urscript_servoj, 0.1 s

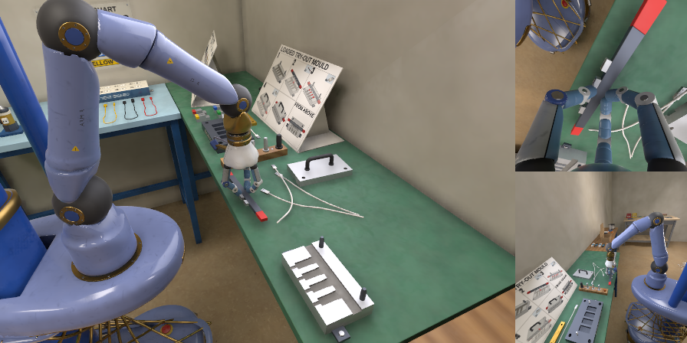R joints 5 10 26 121 -7 50 8, 407 115 32, 1 -1 -100, 96 29 1, 12, tips 0 -16 145, 9 11 141, -4 11 141. Torso joints 426. Base. Camera 386 -556 532, 7 83 -55, 99 -11 -4
servoj([0.0854, 0.1771, 0.4517, 2.1047, -0.1158, 0.8686, 0.1355])
rq_move(234)
set_thumb([0.000, -0.016, 0.145])
set_index([0.009, 0.011, 0.141])
set_middle([-0.004, 0.011, 0.141])
set_torso([0.426])
set_base([0.000, 0.000, 0.0000])

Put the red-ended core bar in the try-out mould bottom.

servoj([0.1219, 0.0876, 0.4453, 2.0657, -0.0627, 0.9482, 0.0580])
rq_move(255)
set_thumb([0.000, 0.008, 0.131])
set_index([-0.005, -0.003, 0.129])
set_middle([0.009, -0.005, 0.128])
set_base([0.000, 0.000, -0.0001])
